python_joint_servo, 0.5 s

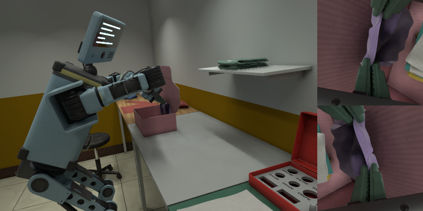R joints 134 3 -98 100 57 -78 12, 542 98 178, 67 16 -72, 73 -2 68, 3. L joints 126 54 -91 130 53 -72 -11, 539 182 179, 68 -15 -71, -72 0 -69, 3. Torso joints 354. Base. Camera 172 -1108 466, 26 94 -24, 95 -29 -10
right.servo_j([2.331, 0.054, -1.718, 1.748, 0.994, -1.353, 0.203])
right.gripper.move(0.003)
left.servo_j([2.192, 0.945, -1.590, 2.266, 0.920, -1.251, -0.196])
left.gripper.move(0.003)
torso.move(0.354)
base.move(0.000, 0.000, 0.000)

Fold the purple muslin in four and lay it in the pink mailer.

right.servo_j([2.308, 0.045, -1.760, 1.751, 0.940, -1.334, 0.241])
right.gripper.move(0.000)
left.servo_j([2.146, 0.947, -1.612, 2.270, 0.836, -1.228, -0.170])
left.gripper.move(0.000)
torso.move(0.356)
